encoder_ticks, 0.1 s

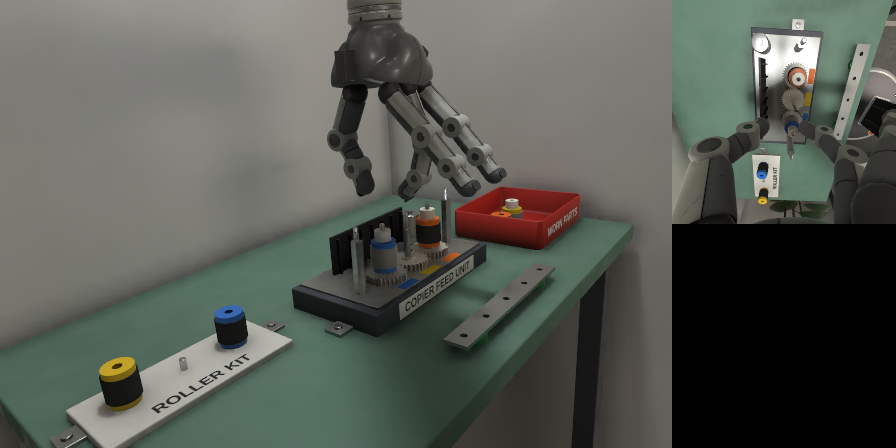R joints -27 38 -48 92 10 75 118, 637 -67 141, 0 0 -100, -98 -22 0, 39, tips 0 -32 176, 30 124 157, 0 30 178, -30 125 157. Torso joints 687. Camera 180 319 276, 79 -54 -30, -58 -81 -9
1736,2482,1498,3097,2160,2901,3387,39,0,-32,176,30,124,157,0,30,178,-30,125,157,687

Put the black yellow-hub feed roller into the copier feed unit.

1671,2474,1494,3112,2160,2898,3443,39,0,-32,176,30,124,157,0,30,178,-30,125,157,687
